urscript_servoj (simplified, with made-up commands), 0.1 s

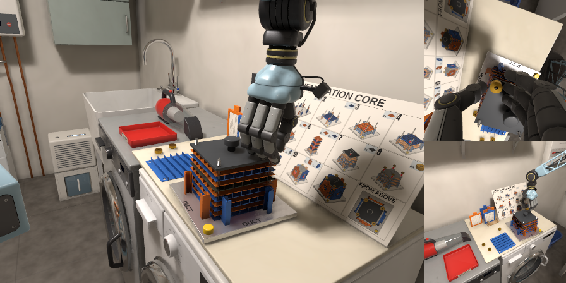R joints 64 35 52 110 -36 52 -168, 611 -252 177, 0 0 -100, -100 10 0, 34, tips 0 -30 176, 30 27 178, 0 28 179, -30 27 178. Torso joints 529. Base. Camera 92 -519 402, 71 60 -36, 65 -76 3
servoj([1.1248, 0.6183, 0.9124, 1.9265, -0.6226, 0.9027, -2.9400])
rq_move(198)
set_thumb([0.000, -0.030, 0.176])
set_index([0.030, 0.027, 0.178])
set_middle([0.000, 0.028, 0.179])
set_ring([-0.030, 0.027, 0.178])
set_torso([0.529])
set_base([0.000, 0.000, 0.0000])

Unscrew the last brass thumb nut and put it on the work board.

servoj([1.1417, 0.6412, 0.9381, 1.9279, -0.6562, 0.9093, -2.9148])
set_torso([0.530])
set_base([0.000, 0.000, 0.0002])
